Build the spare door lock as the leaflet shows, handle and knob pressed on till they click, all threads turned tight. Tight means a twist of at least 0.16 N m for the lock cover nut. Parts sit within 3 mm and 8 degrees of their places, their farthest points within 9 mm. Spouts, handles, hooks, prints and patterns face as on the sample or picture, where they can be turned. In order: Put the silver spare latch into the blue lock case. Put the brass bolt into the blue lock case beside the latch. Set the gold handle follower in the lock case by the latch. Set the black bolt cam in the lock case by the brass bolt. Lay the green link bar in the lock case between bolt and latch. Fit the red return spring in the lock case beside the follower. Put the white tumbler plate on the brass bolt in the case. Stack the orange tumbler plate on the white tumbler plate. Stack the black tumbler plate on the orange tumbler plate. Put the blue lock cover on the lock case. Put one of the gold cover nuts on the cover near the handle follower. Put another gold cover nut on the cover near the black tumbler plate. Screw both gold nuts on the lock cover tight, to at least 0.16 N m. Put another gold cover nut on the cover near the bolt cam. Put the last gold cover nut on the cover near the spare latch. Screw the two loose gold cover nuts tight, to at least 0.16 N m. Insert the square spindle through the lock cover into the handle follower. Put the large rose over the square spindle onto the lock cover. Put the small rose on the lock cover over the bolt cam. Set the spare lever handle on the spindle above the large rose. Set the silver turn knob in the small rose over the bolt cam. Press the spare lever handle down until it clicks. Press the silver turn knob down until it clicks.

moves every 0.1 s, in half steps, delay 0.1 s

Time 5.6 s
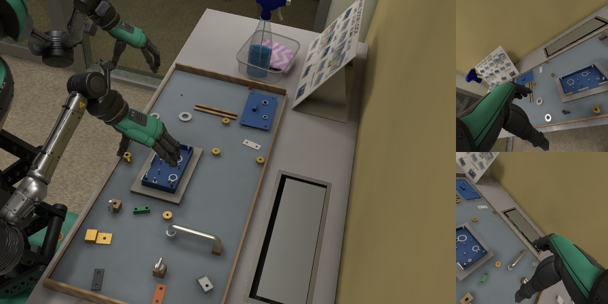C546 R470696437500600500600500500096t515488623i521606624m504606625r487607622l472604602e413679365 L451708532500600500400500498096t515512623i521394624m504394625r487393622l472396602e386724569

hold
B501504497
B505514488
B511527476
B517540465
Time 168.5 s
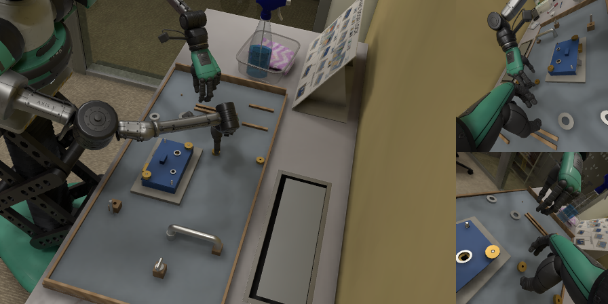C546 R512756508498600501502500600055t515512624i524582625m506582625r490540566l479539559e439693455 L499739546500600500450500587030t515476624i524431626m507430625r490460566l479461560e436681632

R500512500e501500502 L502514516500476500500
L501516508500488500500
L501510504
hold
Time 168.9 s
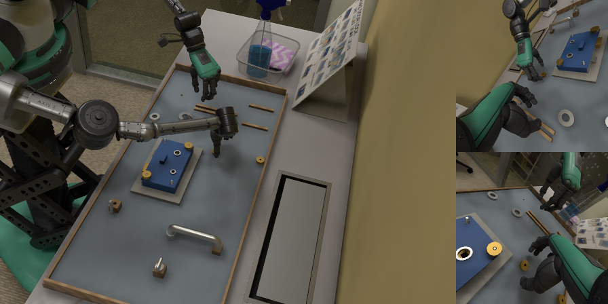C546 R512758508499600501502499600055t515512624i524582625m506582625r490540566l479539559e439693455 L499742549500600500437500578030t515476624i524431626m507430625r490460566l479461560e433678634

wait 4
R500498500
hold
hold
R500498500
R500496500e501506491 L500498500e501500502
Re503514484 Le501504502
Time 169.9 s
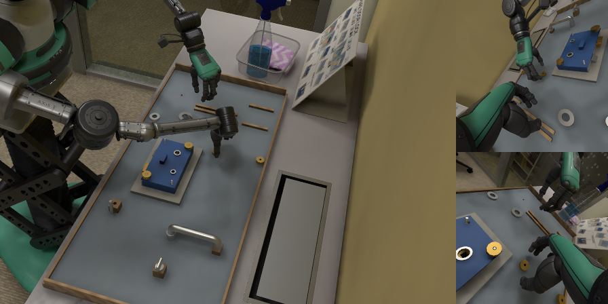C546 R512758507499600501502499600055t515512624i524582625m506582625r490540566l479539559e439693455 L499742550500600500437500578030t515476624i524431626m507430625r490460566l479461560e433678634

Re504522475 Le501510504
Re506524470 L499496498e499512504
Re509530467 Le501514504
Re509532467 Le499516504
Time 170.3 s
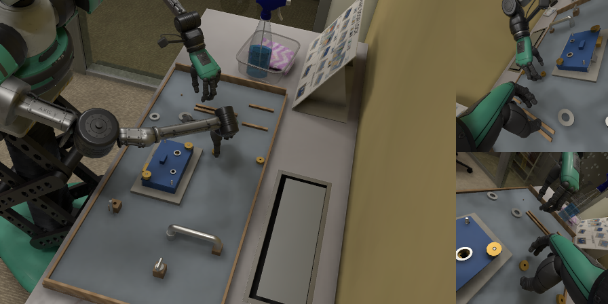C546 R512758507499600501502499600055t515512624i524582625m506582625r490540566l479539559e440697451 L499742549500600500437500578030t515476624i524431626m507430625r490460566l479461560e434680635

Re512534468 Le499520504
Re512536468 Le499520504
Re514538469 Le501520502
Re514536474 Le501520502
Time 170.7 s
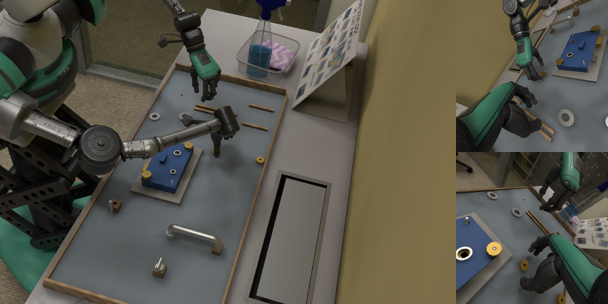C546 R512758507499600500502500600055t515512624i524582625m506582625r490540566l479539559e443705444 L499742549500600500437500578030t515476624i524431626m507430625r490460566l479461560e434683636

R500498500e513532476 L501498502e501518502
Re512528481 L501498502e500518500
R500500500e511526483 L500500500e500516500
R501500502e510522488 L500500500e500514500
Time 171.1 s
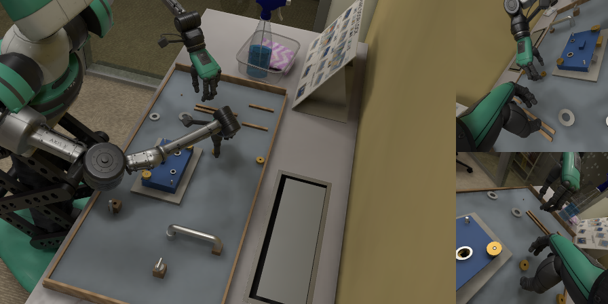C546 R512758507499600500502500600055t515512624i524582625m506582625r490540566l479539559e445712439 L499742550501600500437500578030t515476624i524431626m507430625r490460566l479461560e433687636

R500502500501502502500e507518491
L500502500
L500500500
hold
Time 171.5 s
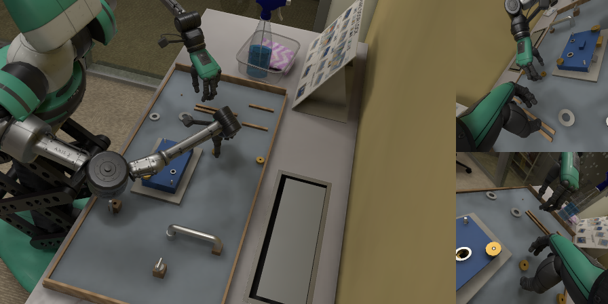C546 R512758507499600501503499600055t515512624i524582625m506582625r490540566l479539559e447715437 L499742550501600500437501578030t515476624i524431626m507430625r490460566l479461560e433690636

hold
hold
hold
R498510501500498500500t500504500i500496500m500496500
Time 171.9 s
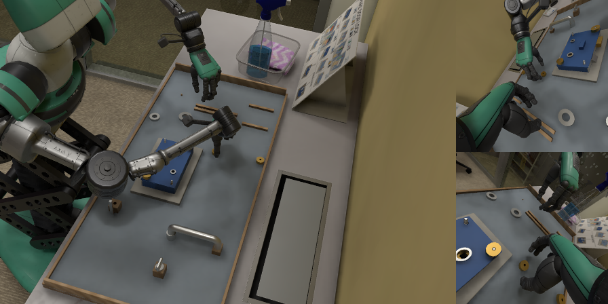C546 R512758507499600501503499600055t515512624i524582625m506582625r490540566l479539559e447715437 L499742550500600500437501578030t515476624i524431626m507430625r490460566l479461560e433690636

R497518499t500505500i500495500m500495500
R497524499i500495500m500495500
R499526498t500504500i500495500m500495500
R500522500t500504500i500495500m500495500
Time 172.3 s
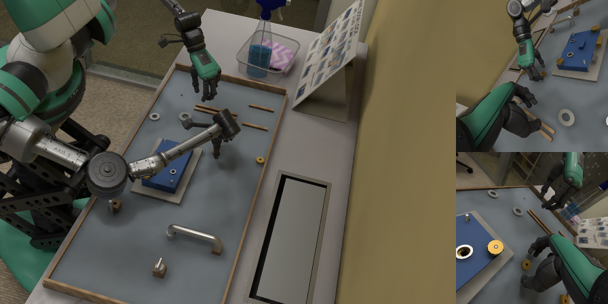C546 R512761507499600501502499600047t515516624i524577625m506577625r490540566l479539559e447717437 L499742550500600500437501578030t515476624i524431626m507430625r490460566l479461560e433690636

R500514500t500504500i500495500m500495500
R498508501t500504500i500495500m500495500
Rt500504500i500495500m500495500
Rt500504500i500495500m500495500
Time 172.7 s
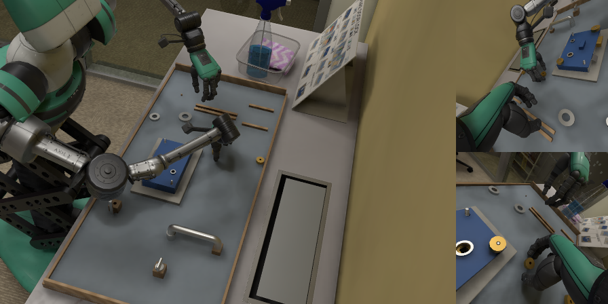C546 R512764507499600501502499600037t515520624i524571625m506572625r490540566l479539559e446718438 L499742550500600500437501578030t515476624i524431626m507430625r490460566l479461560e433690636

Rt500505500i500495500m500495500
Rt500506500i500495500m500495500
R500502500t500506500i500495500m500495500
R500502500502500499500t500507500i500495500m500495500
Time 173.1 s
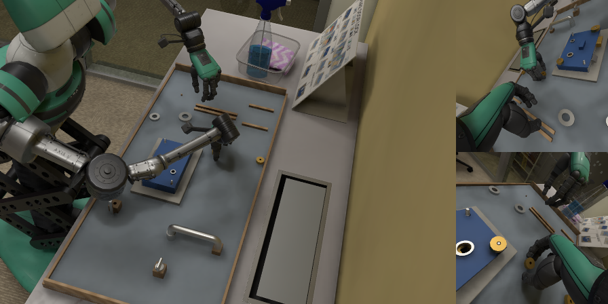C546 R512764507499600501502499600029t515521625i524565625m506566626r490540566l479539559e446718438 L499742550500600500437501578030t515476624i524431626m507430625r490460566l479461560e433690636

Rt500508500i500494500m500494500
Rt500509499i500494500m500494500
Rt500510499i500494500m500494500
Rt500506498i500497499m500499499 L500500500
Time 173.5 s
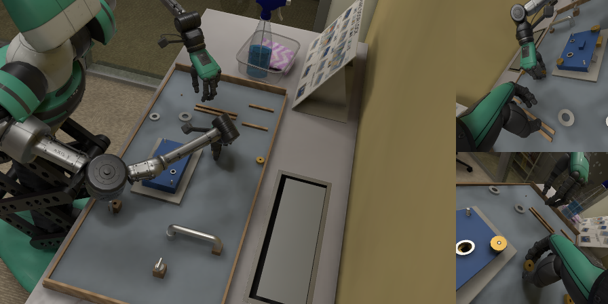C546 R512763507499600501502499600020t515524626i524559626m506559626r490540566l479539559e446718437 L499742549500600500437501578030t515476624i524431626m507430625r490460566l479461560e433690636

Rt500513497i499496498m500497498
R499502503t501519495i498494497m500494496r500500497l500500498 L501500497t500503500i500497499m500497500
R498490501t502524493i498492497m500492496l501500497 L509502490500506500500t500508500i500491499m500492500
R494476496t502522494r500500497 L522504477500512500500t500512500i500488500m500488500
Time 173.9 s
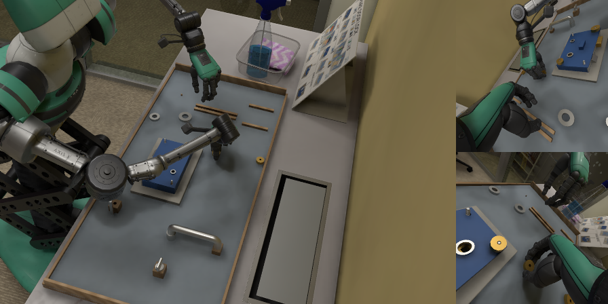C546 R512764507499600501502499600017t515526625i524557625m506558625r490540565l479539559e446718437 L499742549500600500437501578032t515477624i524430625m507430625r490460566l479461560e434690636

R480460473t502520494i498491497m500491496r500500497l501501497 L543508459500524500500
R461454450r500500497 L559510440500534500500
R447456430i497490496r500500497l500500498e464490417 L570512428500540500500
R439460420r500500497l500500498 L573514425502544499500
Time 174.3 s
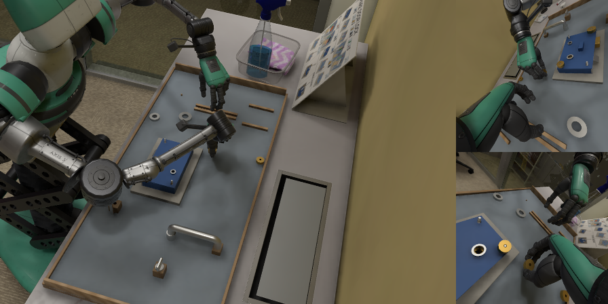C546 R507757502500600501502499600016t515528625i525558626m507559625r490540561l479540555e443717430 L508744542500600500450500587054t515488624i524419625m507418625r490460566l479461560e446706630

R434464418501498502500 L574514422501544497500
R434468418 L572514423499544498500
R435472420r499501498l500501498 L572514423499544498500
R438476423 L573514425499544498500
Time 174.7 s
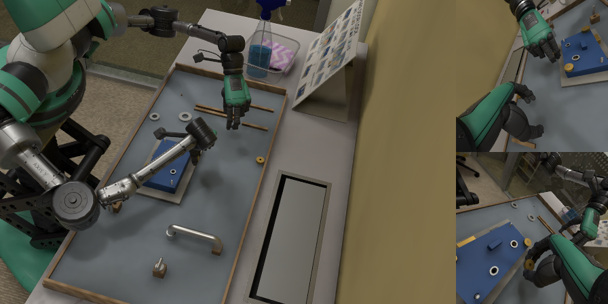C546 R496750488500600501501499600016t515528625i524558626m507559625r491540558l479540553e432716413 L521747528500600501476499597055t515488624i524419625m507418625r490460566l479461560e465721608

R446482433e442488447 L573516425499542498500
R457490446r500502499l500501499e451488458 L570516430499540498500
R472500463 L561516439499534498500
R484512480 L549516452499526496500
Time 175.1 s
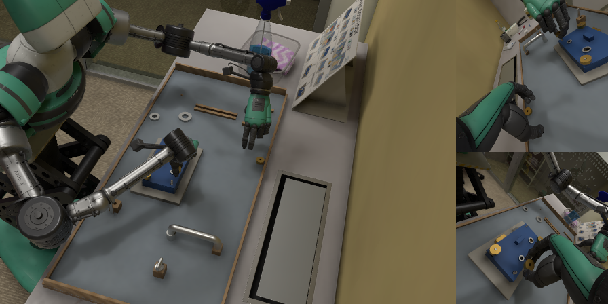C546 R483746472500600501501499600016t515528625i524558626m507559625r490541556l478541551e420714401 L538751510499600501511500599055t515488624i524419625m507418625r490460566l479461560e478719581

R493518492 L531520469499516496500
R497518497 L520520484501510497500
R498512501 L509522495
L504518499
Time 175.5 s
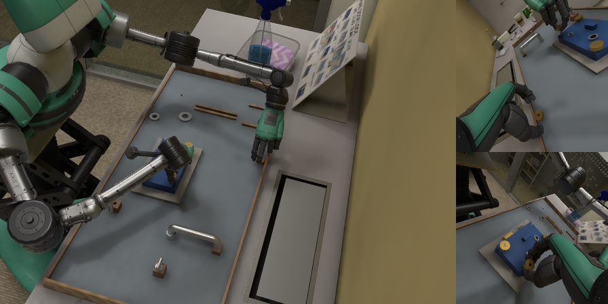C546 R481749469499600501501499600016t515528625i524558626m507559625r490543556l478542551e417715399 L545754503500600501526500597055t515488624i524419625m507418625r490460566l479461560e482713564

L501512502
hold
Rt503519494m499490495
hold
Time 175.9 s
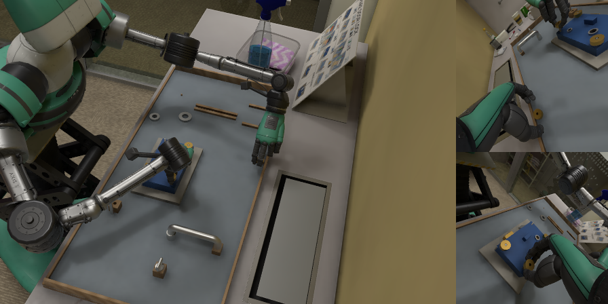C546 R481749469499600501501499600016t515528625i524558626m507559625r490543556l478542551e417715400 L545757502500600501526499597055t515488624i524419625m507418625r490460566l479461560e482713563

hold
R501500497
R501500496501500497500
R499502496
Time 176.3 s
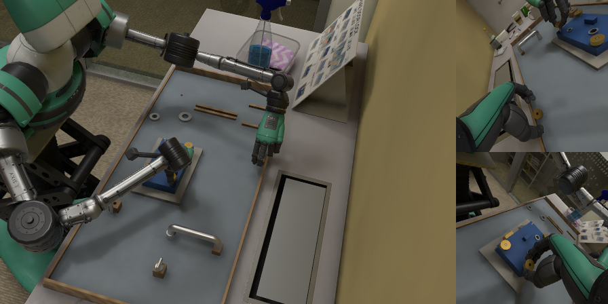C546 R481749469499600501501499600016t516527625i524558625m506558625r490543556l478542551e417715400 L545757502500600501526499597055t515488624i524419625m507418625r490460566l479461560e482713563

R500504500
R501504502
R501504502
R500506500
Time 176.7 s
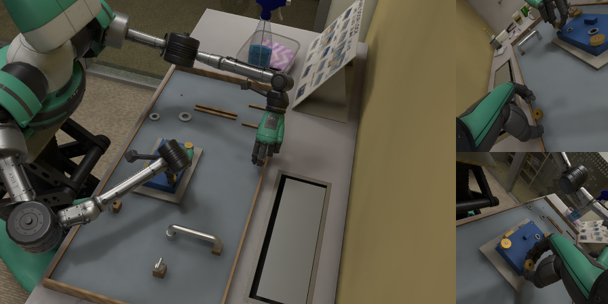C546 R481750468500600501501499600016t516527625i524558625m506558625r490543556l478542551e416716399 L545757502500600501526499597055t515488624i524419625m507418625r490460566l479461560e482714563

R500510500
R497512499
R498510501
hold
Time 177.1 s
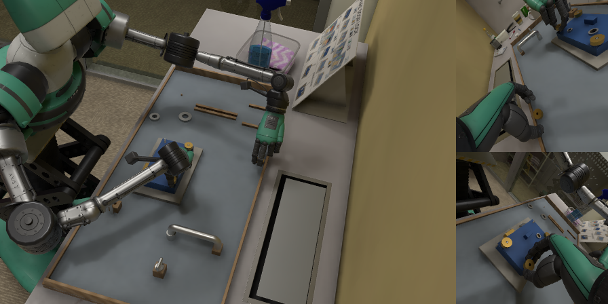C546 R481752468500600501501499600016t516527625i524558625m506558625r490543556l478542551e416716399 L545757502500600501526499597055t515488624i524419625m507418625r490460566l479461560e482714563

R500500500t501519495m499491497
hold
hold
R500498500498522501500
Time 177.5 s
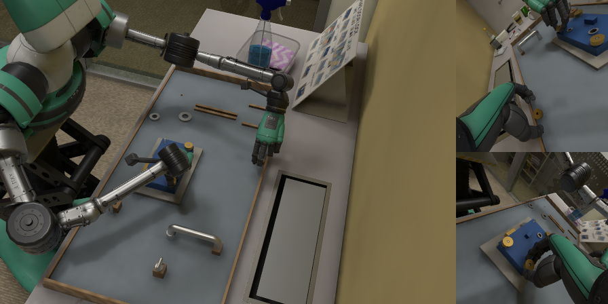C546 R481753468500600501501499600016t516527625i524558626m505558626r490543556l478542551e416717399 L545757502500600501526499597055t515488624i524419625m507418625r490460566l479461560e482714563

R502500499498544501500
R502500499500564500500
R502498499500576500500
R502498499500582500500e460482478
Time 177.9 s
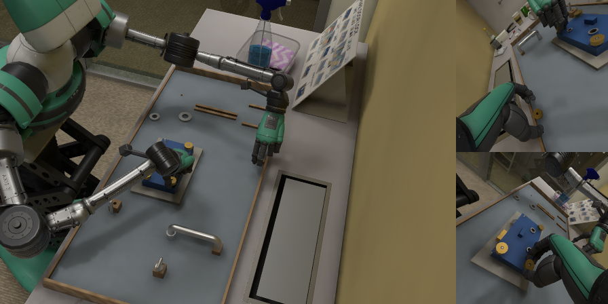C546 R481753468500600500528500596016t516527625i524558625m505558626r490543556l478542551e411716397 L545757502500600501526499597055t515488624i524419625m507418625r490460566l479461560e482713563

R502498499500580500500t500519494
R502498499502570499500
R502498499502554499500
R502498499500532500500
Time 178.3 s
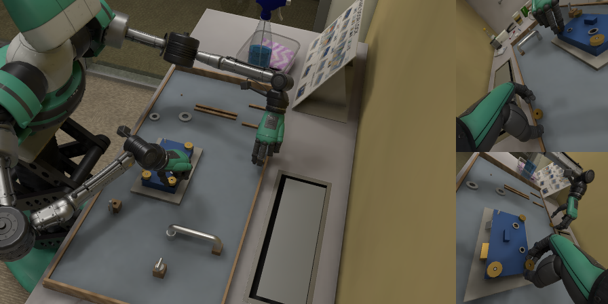C546 R481753468500600501574500567016t515527625i524558625m505558626r490543556l478542551e404714393 L545757502500600501526499597055t515488624i524419625m507418625r490460566l479461560e481713563

hold
hold
hold
L502514499497500499500t500493500i500505500m500505500
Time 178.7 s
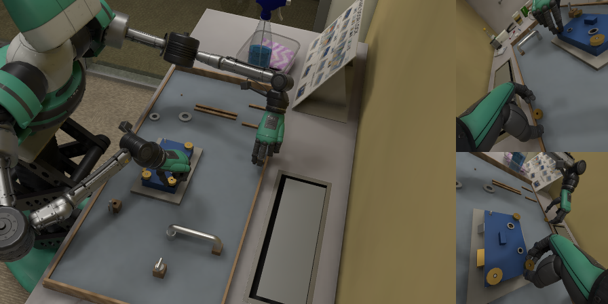C546 R482753468500600501583499556016t515527625i524558625m505558626r490543556l478542551e404714393 L545757502500600501526499597055t515488624i524419625m507418625r490460566l479461560e481713563

L502526499
L502530499i500505500m500505500
L502522499t500496500i500505500m500505500
L500512500t500497500i500505500m500504500
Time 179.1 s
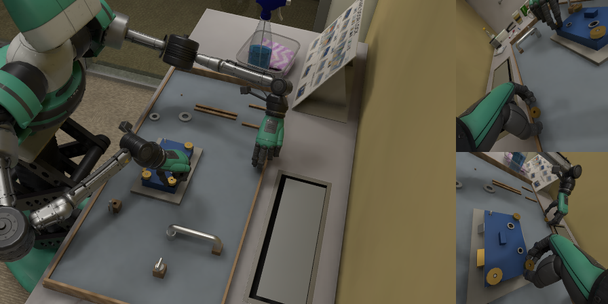C546 R482753468500600500583499556016t515527625i524558625m505558626r490543556l478542551e404714393 L546762502501600500526500597043t515482624i524424625m507423625r490460566l479461560e481715562

L498504501t500497500i500505500m500505500
Lt500496500i500505500m500504500
Lt500496500i500505500m500504500
Lt500496500i500506500m500504500
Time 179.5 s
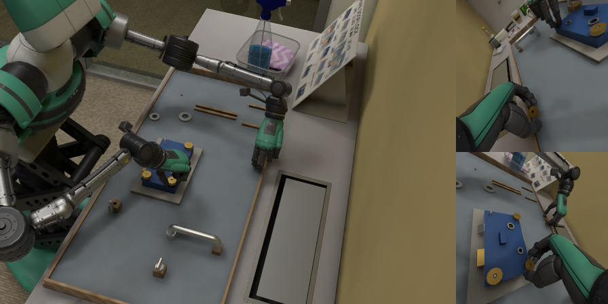C546 R482753468500600500583499556016t515527625i524558625m505558626r490543556l478542551e404714393 L546763502501600500526500597033t515478624i524431626m507429625r490460566l479461560e481715562

Lt500496500i500506500m500504500
Lt500496500i500506500m500504500
Lt500496500i500506500m500504500
Lt500495500i500506500m500504500
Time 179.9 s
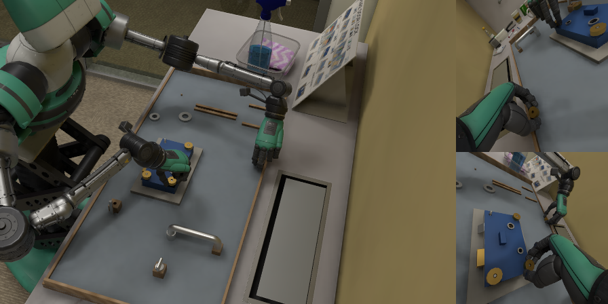C546 R482753468500600501583499556016t515527625i524558625m505558626r490543556l478542551e404714393 L546763502501600500526500597022t515473624i524438626m507434625r490460566l479461560e481715562

Lt500498500i500502500m500504500
Li499502499m499500500
Lt501492498i499505498m499502499r500500499l500500499
Lt501485496i498508498m500505498r500500497l500500497
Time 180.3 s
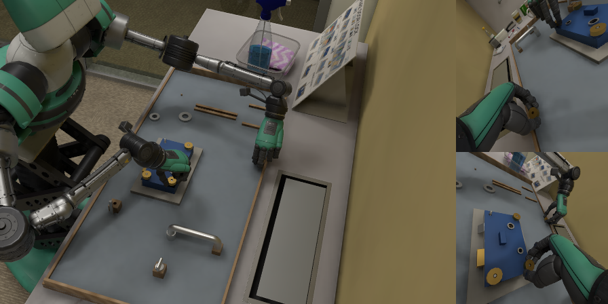C546 R482753468500600501583499556016t515527625i524558625m505558626r490543556l478542551e404714393 L546763502501600500526500597019t515472625i524440626m506436625r490460566l479461560e481715562

Lt502482494i498509497m500508497
L500498500r500500497l501500497
L500488500t501484495i499509497m500509496r500500497l501499497
L494474500500502500500
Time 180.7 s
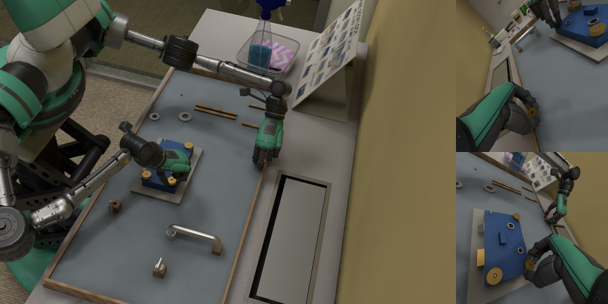C546 R482753468500600500583499556016t515527625i524558625m505558626r490543556l478542551e404714393 L546763502501600500526500597015t515469624i523442625m506436625r491460562l479461556e481715562

L467464502500504500500r500500497l500500498
L436462506500506500500i498507497l500500498e491528576
L412466509500508500500i498506498m499510497r499499497l500500498e483534589
Rt500519495m500491495 L397470510499510503500e479530582
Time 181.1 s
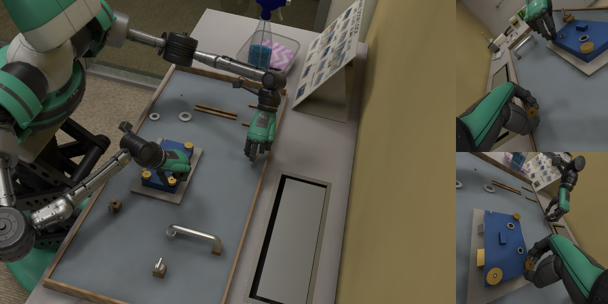C546 R482753468500600501583499556016t515527625i524558625m505558626r490543556l478542551e404714393 L537755503502600500529500596014t514469624i524444625m507436625r491460559l479460553e480718570

L391474510499512503500m499510496l500499498
L391474510501512502500
L390478508501512502500r500499499l500499499
L390480508499512503500
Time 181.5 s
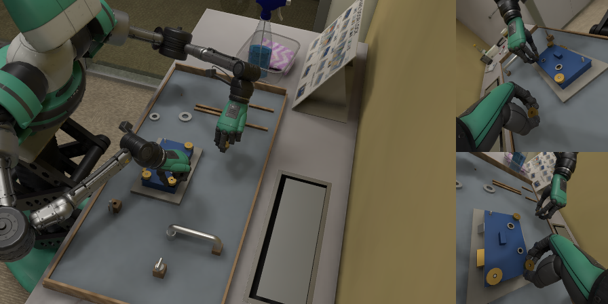C546 R482753468500600501583499556016t515527625i524557625m505557625r490543556l478542551e404714393 L518751505502600500535499593014t514469624i524444625m506436625r490459557l479459552e475724586

L393480509499510503500
L393480509501510502500r500499499l500499499e480502544
L395482509501512502500
L398486507501512502500
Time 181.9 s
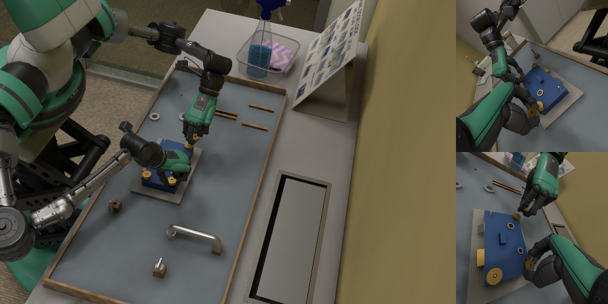C546 R482753468500600501583500556016t515527625i524557625m505557625r490543556l478542551e404714393 L493746506502600500543499590014t514469624i524444625m506437625r490458556l478458551e470726596

L413490506499508503500
L428496507499506503500
L453504504
L473512501501504502500
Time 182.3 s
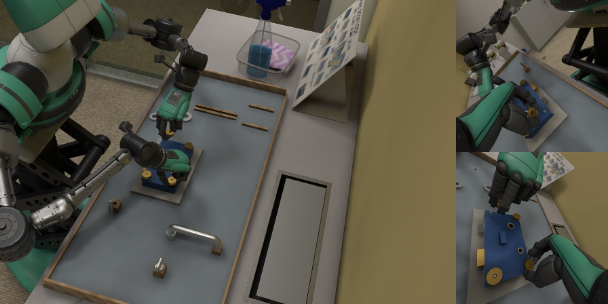C546 R482753468500600501583500556016t515527625i524557625m505557625r490543556l478542551e404714393 L476745508502600499549500587014t514469624i524444625m506437625r490458556l478458550e467726602

L487518500
L496520499
L500512500
hold
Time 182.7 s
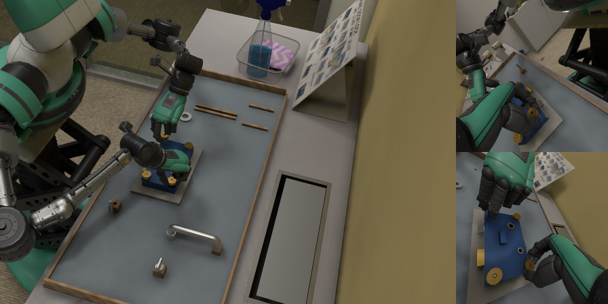C546 R482753468500600501583500556016t515527625i524557625m505557625r490543556l478542551e404714393 L473748508501600499550500587014t514469624i524444625m506437625r490458556l478458550e465728603

hold
L501502502499500498500
L501506504
L501506502
L500504500
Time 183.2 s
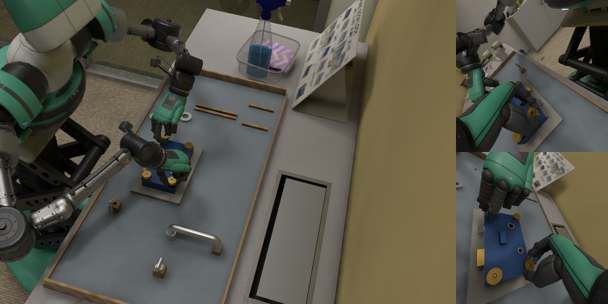C546 R482753468500600501583500556016t515527625i524557625m505557625r490543556l478542551e404714393 L474749508502600499550500587014t514469624i524444625m506437625r490458556l478458550e465728604

L499504498
L499504498
L500508500
L500514500
